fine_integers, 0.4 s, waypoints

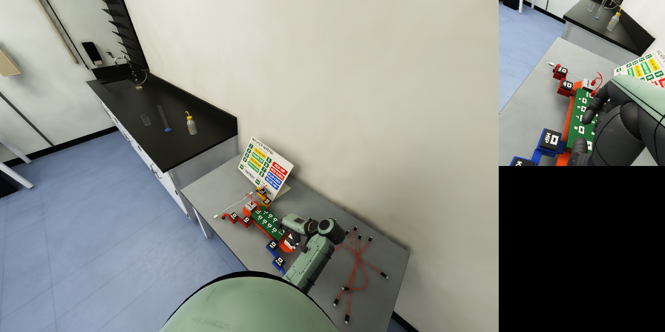R 448 -167 199, -8 16 -98, 84 54 2, 12, tips 22 34 129, 24 78 130, 8 53 89, -13 48 79. Base. Head 0 44. Camera 113 0 987, 72 0 -69, 0 -100 0
44789,-16653,19950,-14320,-26287,-1569,1240,2166,3407,12856,2367,7838,13032,800,5277,8911,-1332,4812,7929,0,0,0,-4,7674

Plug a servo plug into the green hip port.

37368,-24306,8425,-12753,-25068,-1557,1288,2174,3335,12918,2387,7850,13025,800,5296,8887,-1333,4804,7929,-4,0,-5,1,7678
